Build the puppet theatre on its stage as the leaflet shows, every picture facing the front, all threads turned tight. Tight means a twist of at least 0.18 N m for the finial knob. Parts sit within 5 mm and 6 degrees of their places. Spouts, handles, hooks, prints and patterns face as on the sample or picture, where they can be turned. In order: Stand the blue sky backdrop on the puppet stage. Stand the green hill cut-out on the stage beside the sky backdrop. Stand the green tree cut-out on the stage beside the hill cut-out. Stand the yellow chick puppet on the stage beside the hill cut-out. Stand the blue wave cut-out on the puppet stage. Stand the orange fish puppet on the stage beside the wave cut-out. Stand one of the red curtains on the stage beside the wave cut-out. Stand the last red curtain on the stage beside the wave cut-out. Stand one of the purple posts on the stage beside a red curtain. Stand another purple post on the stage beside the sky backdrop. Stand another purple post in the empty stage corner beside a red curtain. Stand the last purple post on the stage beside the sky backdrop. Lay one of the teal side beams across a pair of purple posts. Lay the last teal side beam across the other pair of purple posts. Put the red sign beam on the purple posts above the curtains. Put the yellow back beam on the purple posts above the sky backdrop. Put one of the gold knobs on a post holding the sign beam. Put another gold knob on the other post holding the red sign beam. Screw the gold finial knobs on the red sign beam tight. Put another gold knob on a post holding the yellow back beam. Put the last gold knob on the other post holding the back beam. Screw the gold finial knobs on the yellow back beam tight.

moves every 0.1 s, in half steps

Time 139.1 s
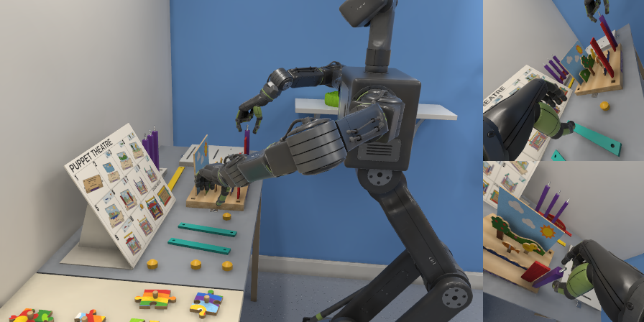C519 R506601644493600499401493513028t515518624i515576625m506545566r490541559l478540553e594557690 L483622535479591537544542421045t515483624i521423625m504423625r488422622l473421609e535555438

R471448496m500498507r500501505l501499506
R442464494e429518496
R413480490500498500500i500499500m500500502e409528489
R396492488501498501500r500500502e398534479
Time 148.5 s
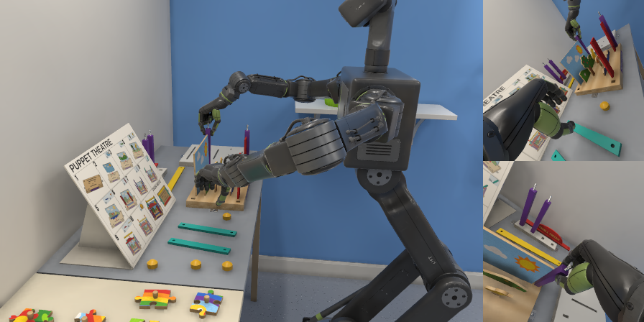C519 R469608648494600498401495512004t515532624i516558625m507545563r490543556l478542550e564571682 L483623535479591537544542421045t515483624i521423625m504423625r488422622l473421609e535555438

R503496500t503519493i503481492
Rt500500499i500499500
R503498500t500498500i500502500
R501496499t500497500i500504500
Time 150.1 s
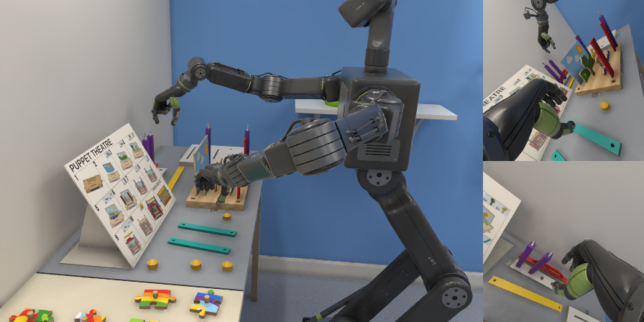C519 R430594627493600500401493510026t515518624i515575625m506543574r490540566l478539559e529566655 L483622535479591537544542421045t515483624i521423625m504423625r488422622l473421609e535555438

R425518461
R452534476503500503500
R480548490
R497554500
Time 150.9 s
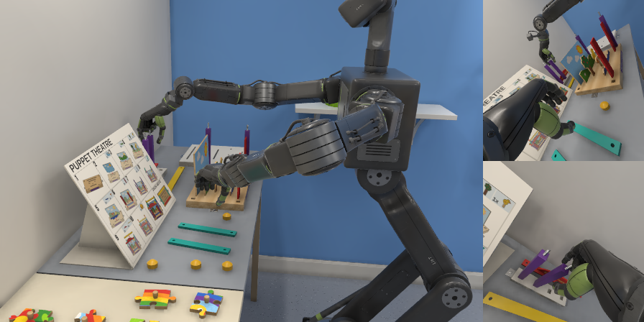C519 R420609622492600501401492510026t515518624i515575625m506543574r490540566l478539559e522570641 L483623534479591537544542421045t515483624i521423625m504423625r488422622l473421609e535556438

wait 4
R503498503 L501498501
hold
hold
hold
Rt500504500i500495500
hold
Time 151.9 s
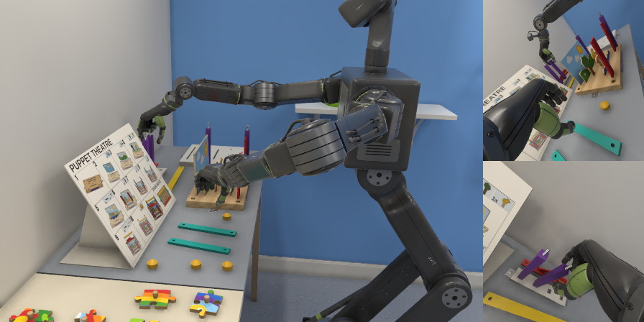C519 R420609622492600501401492510025t515519624i515574625m507543574r490540566l478539559e522570641 L483623534479591537544542421045t515483624i521423625m504423625r488422622l473421609e535556438

Rt500504500i500495500
Rt500503501i500495500
Rt500503500i500495500
Rt500504500i500495500
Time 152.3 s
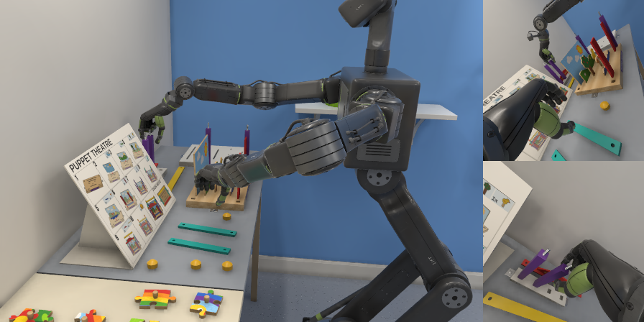C519 R420609622492600501401492510017t515523624i515568625m507543574r490540566l478539559e522570641 L483623534479591537544542421045t515483624i521423625m504423625r488422622l473421609e535556438

Rt500505500i500495500
Ri500495500
Rt500504500i500495500
Rt500504500i501494500
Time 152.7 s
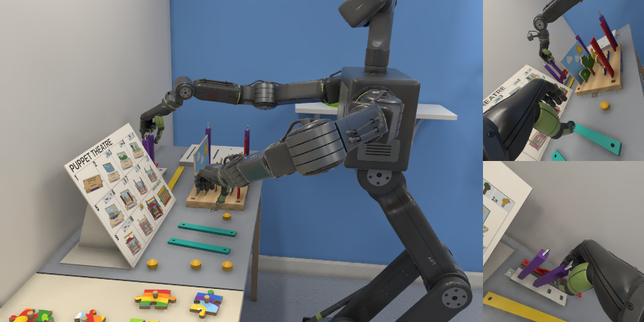C519 R420609622492600501401492510010t515528624i515562626m507543574r490540566l478539559e522570641 L483623534479591537544542421045t515483624i521423625m504423625r488422622l473421609e535556438

Rt500505500i501494500
Rt500501500i500498500
Rt501511496i502488495m500500499r500500499l500500499
R501498501t502523492i504477490m500500497r500500497l501500497
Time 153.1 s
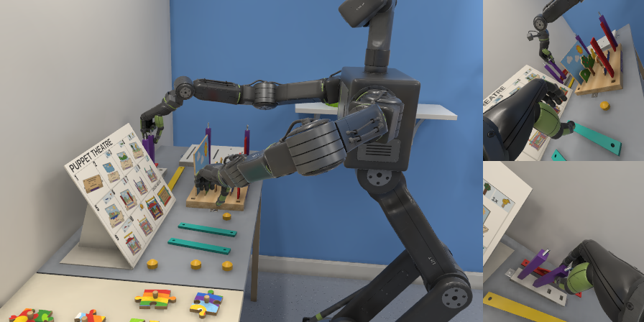C519 R420609622492600501401492510007t515529624i516558626m507544574r490540566l478539559e522570641 L483623534479591537544542421045t515483624i521423625m504423625r488422622l473421609e535556438

Rt504531487i506471485
Rm500500497r500500497l501501497
Ri504471485m500500497r500500497l501501497
Rm500500497r500500497
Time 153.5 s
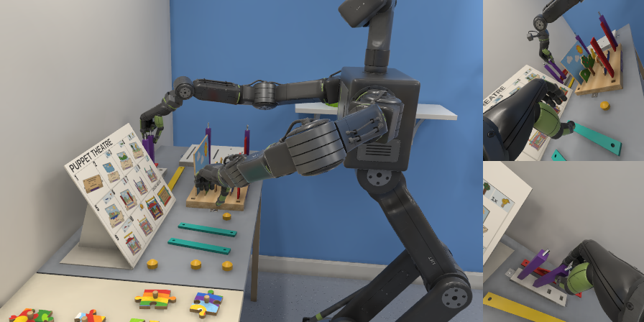C519 R420609622492600501401492510004t515531624i516558625m507544570r490540562l479540555e522570641 L483623534479591537544542421045t515483624i521423625m504423625r488422622l473421609e535556438

Rm500500497r500500497l500500498
hold
Rm500500497r500501497l500500498
R504488501
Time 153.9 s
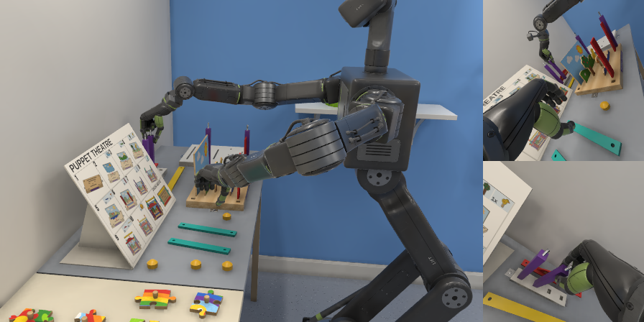C519 R420609623492600501401492510004t515531624i516558625m507544566r491541558l479540553e522570641 L483623534479591537544542421045t515483624i521423625m504423625r488422622l473421609e535556438

R504474501m500500497l500501499
R508458497r499501498l500501499
R516448490e496474507
R528438480501500499500m500501498r499501499l500501499
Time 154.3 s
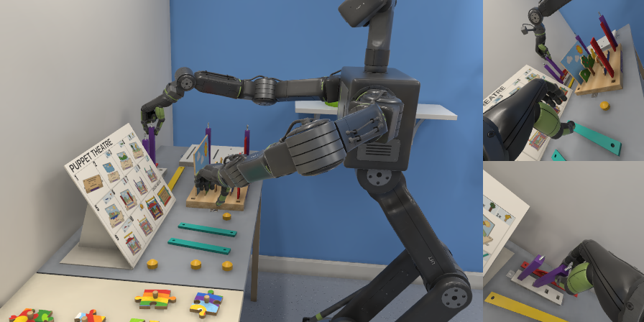C519 R422599621492600502401492510004t515531624i516558625m507544564r490542556l478541551e522567642 L483623534479591537544542421045t515483624i521423625m504423625r488422622l473421609e535555438

R545426467504500496500
R557416457505500494500
R562410451505502494500
R563408449504502493500
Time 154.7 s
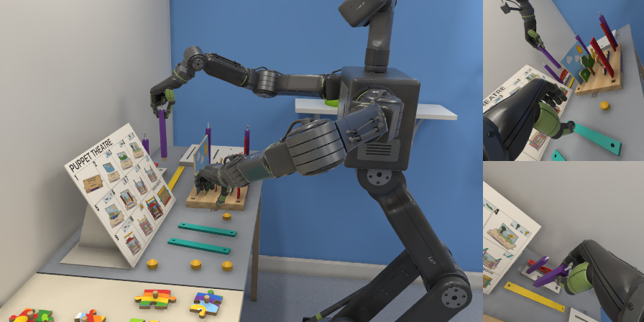C519 R434581611495600505401495510005t515531624i516558625m507545562r490542556l478542551e523560645 L483623534479591537544542421045t515483624i521423625m504423625r488422622l473421609e535556438

R563406449504500493500
R563406449504500493500e492444482
R563406449504500493500e493440478
R567420445504500493500
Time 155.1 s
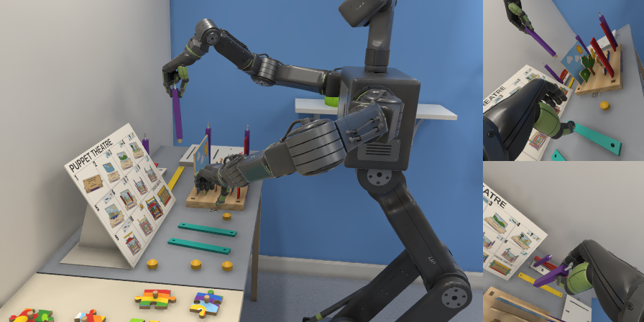C519 R448561600500600508401499511005t515531624i516558625m507545562r490542556l478542551e522549643 L483623534479591537544542421045t515483624i521423625m504423625r488422622l473421609e535555438

R578442436505500491500
R581486435507500493500e494472479
R577536437507502493500e503476497
R570572445505502491500e506480505
